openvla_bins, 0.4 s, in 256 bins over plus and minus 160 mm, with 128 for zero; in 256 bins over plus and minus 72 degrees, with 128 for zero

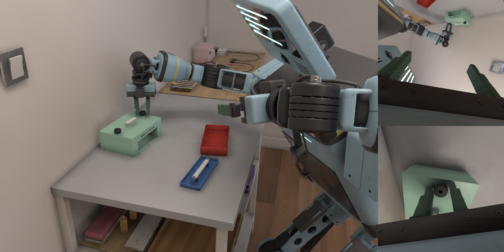R -188 -58 1498, 1 90 43, 100 2 -5, 32. L 123 -41 735, -28 -7 96, -95 14 -27, 110. Base. Camera 683, 0 -90 -43

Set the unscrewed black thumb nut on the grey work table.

128 128 128 128 194 159 73 128 128 128 128 128 128 255 128 128 128
